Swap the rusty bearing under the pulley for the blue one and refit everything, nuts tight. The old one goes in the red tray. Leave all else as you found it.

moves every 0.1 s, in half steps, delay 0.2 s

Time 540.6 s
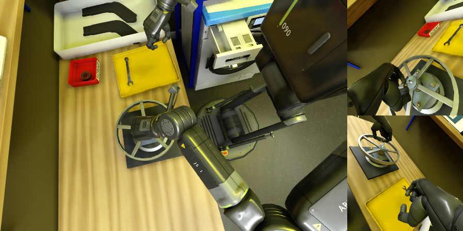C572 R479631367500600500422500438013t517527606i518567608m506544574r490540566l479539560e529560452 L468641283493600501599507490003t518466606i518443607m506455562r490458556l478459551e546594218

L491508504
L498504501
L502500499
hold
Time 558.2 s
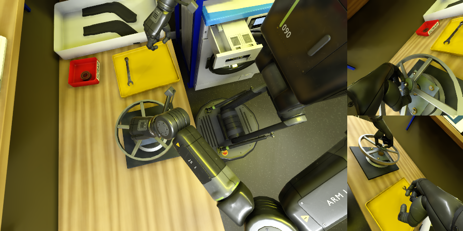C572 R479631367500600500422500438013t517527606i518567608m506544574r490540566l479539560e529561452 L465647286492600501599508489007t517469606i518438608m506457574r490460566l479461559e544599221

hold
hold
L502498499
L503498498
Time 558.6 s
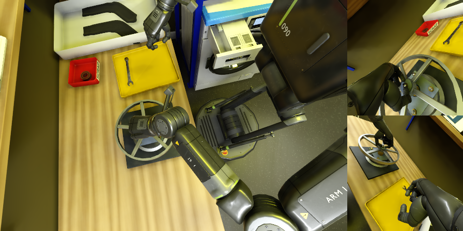C572 R479631367500600500422500438013t517527606i518567608m506544574r490540566l479539560e529561452 L465647285492600501599508488007t517469606i518437608m506457574r490460566l479461559e544598222

hold
hold
hold
L503498498500496500500
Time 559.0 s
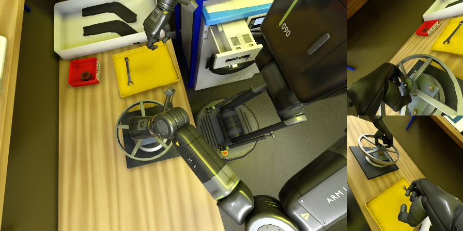C572 R479631367500600500422500438013t517527606i518567608m506544574r490540566l479539560e529561452 L465647285492600501599508488007t517469606i518437608m506457574r490460566l479461559e545598221

L503498498500488500500
L502498499501480502500
L503500500501474502500
L503500500500466500500
L504498499500464500500
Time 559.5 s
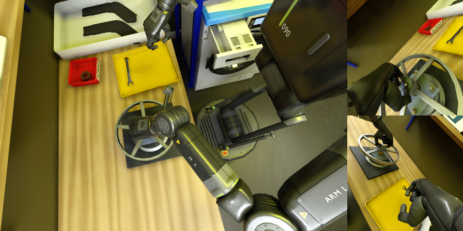C572 R479631367500600500422500438013t517527606i518567608m506544574r490540566l479539560e529561452 L465648285492600500600508496007t517469606i518437608m506457574r490460566l479461559e544600222

L502498499500464500500e485508526
L503500498500468500500
L502500499498476501500
L503500498500484500500
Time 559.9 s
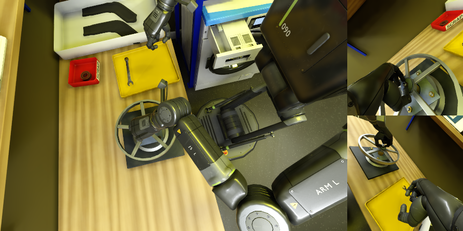C572 R479631367500600500422500438013t517527606i518567608m506544574r490540566l479539560e529561452 L465648285492600499598508519007t517469606i518437608m506457574r490460566l479461559e542602227

L502498499500492500500t501501501
hold
hold
hold
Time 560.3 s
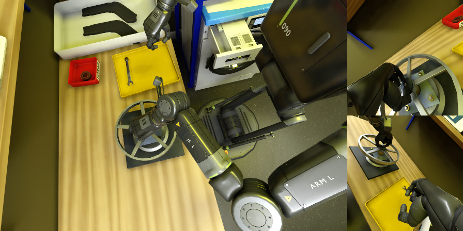C572 R479631367500600500422500438013t517527606i518567608m506544574r490540566l479539560e529560452 L465648285492600498595508532007t517469606i518437608m506457574r490460566l479461559e541603230

Lt500495500i500505500
hold
Li501505500
Lt500503500i501505500
Lt501495496i501507496m500500499r500500499l500500499
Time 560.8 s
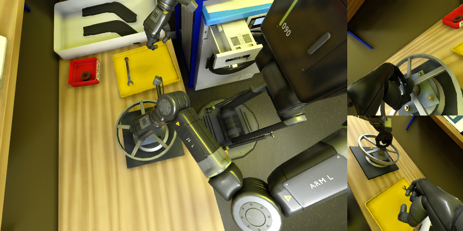C572 R479631367500600500422500438013t517527606i518567608m506544574r490540566l479539560e529560452 L465648285492600498595508532002t517466606i518440608m506457574r490460566l479461559e540603230

Lt502486492i503514491m500500497r500500497l501500498
Lt503479487i504518486l501500497
Lm500500497r500500497
Lt503478486i505521485m500500497r500500497l501500497
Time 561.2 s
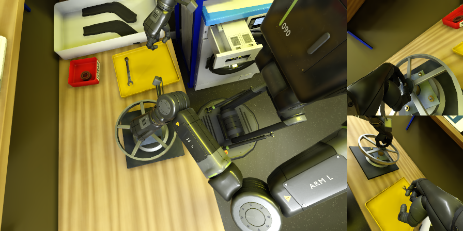C572 R479631367500600500422500438013t517527606i518567608m506544574r490540566l479539560e529560452 L465648285492600498595508532002t517466606i518442608m507457572r490460564l479461558e540603230

Lm500500497r500500497
L502500499m500500497r500500497l500500498
Lt503478486m500500497r500500497l500500498
hold
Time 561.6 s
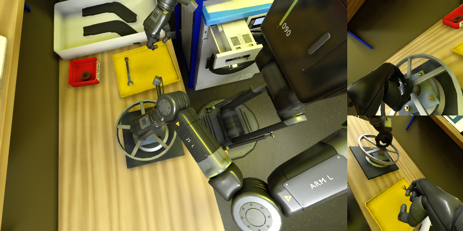C572 R479631367500600500422500438013t517527606i518567608m506544574r490540566l479539560e529560452 L465648285492600498595508532001t518465606i518442608m507457569r490460561l480461554e540603230

Lm500500497r500499498l500499498
L503500498500504500500
L502500499500510500500
L502500499500520500500m500499498r499499499l500499499
L502500499500528500500
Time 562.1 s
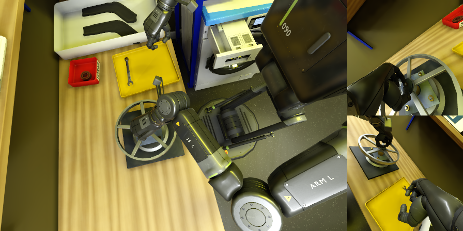C572 R479631367500600500422500438013t517527606i518567608m506544574r490540566l479539560e529560452 L465648285492600498595508531001t518465606i518442608m507457564r491459558l479460552e541603230

L502500499500532500500
L502500499500534500500m500499500r500499499l500499500
L502500499500534500500
L502500499498534501500e509482476
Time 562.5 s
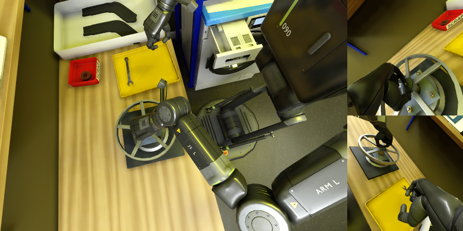C572 R479631367500600500422500438013t517527606i518567608m506544574r490540566l479539560e529560452 L465648285492600499599508515001t519465606i518442608m507456563r490459557l478459551e542602226

L502500499500534503500
L500500500501534502500
L500500500500534500500
L500500500500534500500
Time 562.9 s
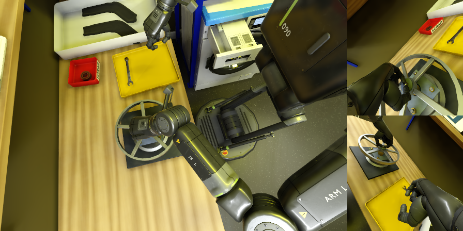C572 R479631367500600500422500438013t517527606i518567608m506544574r490540566l479539560e529561452 L465648285492600500600508494002t519465606i518442608m507455563r490458556l478458551e544599222

L500500500500534500500
L502500499500530500500
L502500499500524500500
L502500499501518502500
